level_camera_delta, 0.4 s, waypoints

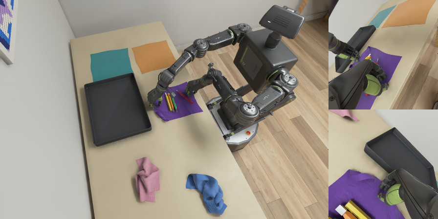R -39 1039 666, 15 99 5, -90 16 -41, 9, tips 15 34 124, 21 58 125, 4 58 125, -13 59 121, -27 62 109. L 189 1040 771, 4 100 0, 99 -4 -15, 11, tips 15 -34 125, 21 -61 126, 4 -60 125, -13 -60 122, -28 -62 109. Base. Camera 1835, 0 85 52, 100 0 0

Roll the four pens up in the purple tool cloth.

R478502492497500509507t500500500i500509503m499505502r500501500l500501500 L500502500500500500501t500501499i500500500m500500500r500499500 B500500500
